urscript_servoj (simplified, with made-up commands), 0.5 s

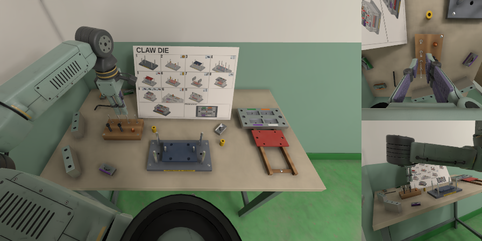R joints -79 100 80 101 77 98 66, 667 227 118, 0 -1 -100, -100 0 0, 17. Torso joints 618. Base. Head 0 49. Camera 234 0 545, 66 0 -76, 0 -100 0
servoj([-1.3775, 1.7497, 1.3930, 1.7603, 1.3505, 1.7078, 1.1582])
rq_move(218)
set_torso([0.618])
set_base([0.000, 0.000, 0.0000])
set_head([0.0011, 0.8563])

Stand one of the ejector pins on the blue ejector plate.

servoj([-1.3775, 1.7453, 1.4002, 1.7653, 1.3638, 1.6986, 1.1567])
